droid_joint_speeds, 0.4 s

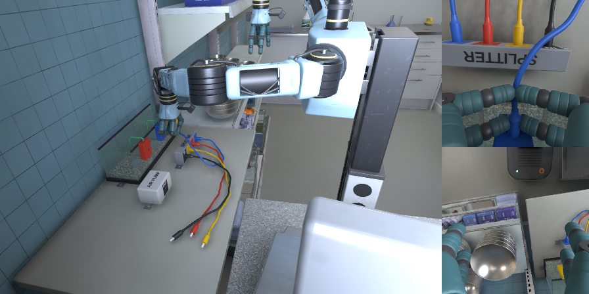R joints 154 45 -116 121 -42 90 156, 318 -141 1245, 0 0 -100, 0 100 0, 112, tips 19 -66 131, 19 66 131, -19 66 131, -19 -66 131. L joints 92 36 -102 80 92 -79 -35, 553 190 991, 2 1 -100, -19 98 1, 0, tips 19 7 108, 19 -8 108, -19 -12 107, -19 10 107. Torso joints 771. Base. Camera 51 945 1465, 33 -79 -51, -93 -36 -5

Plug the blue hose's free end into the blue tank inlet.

[0.00, 0.00, 0.00, 0.00, 0.00, 0.00, 0.00, 0.00, 0.000, 0.000, 0.000, 0.000, 0.000, 0.000, 0.000, 0.000, 0.000, 0.000, 0.000, 0.000, 0.00, 0.00, 0.00, -0.02, 0.00, 0.00, -0.01, 0.86, 0.000, 0.062, 0.033, 0.000, -0.074, 0.052, 0.000, -0.063, 0.049, 0.000, 0.068, 0.049, 0.000, 0.000, 0.000, 0.000]
